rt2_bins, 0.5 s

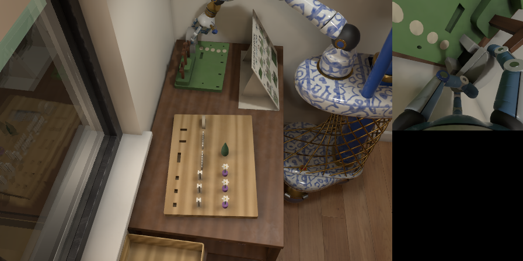R 719 -249 97, 40 4 -92, 91 8 40, 94, tips 0 26 97, 60 33 146, -61 34 146. Base. Camera 482 1279 1299, 11 -60 -79, -99 -13 -4

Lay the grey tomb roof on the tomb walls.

0 130 130 121 130 128 126 114 128 128 128 128 128 128 128 128 128 128 128 128
